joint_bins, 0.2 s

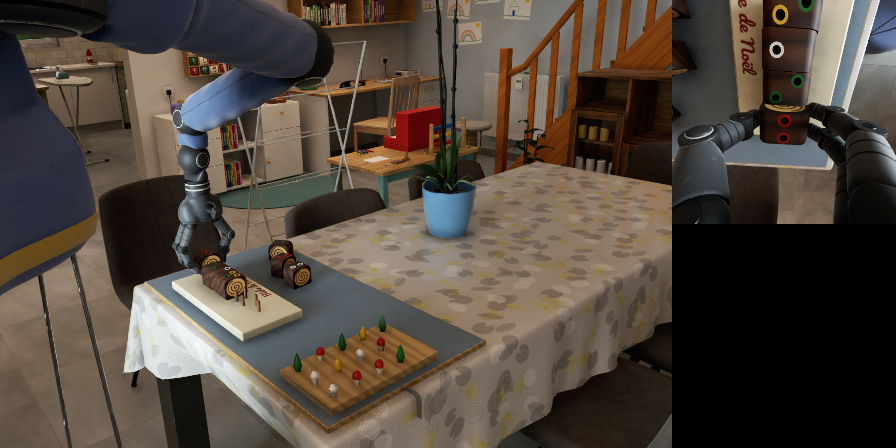R joints 78 6 -107 75 -70 -7 9, 771 107 91, 0 -1 -100, -87 49 -1, 55, tips 0 -39 176, 15 39 178, -15 39 178. Torso joints 894. Camera -398 -737 670, 87 36 -34, 37 -93 -4

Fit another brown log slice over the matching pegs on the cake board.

125 127 127 124 131 127 125 67 128 128 128 128 128 128 128 128 128 128
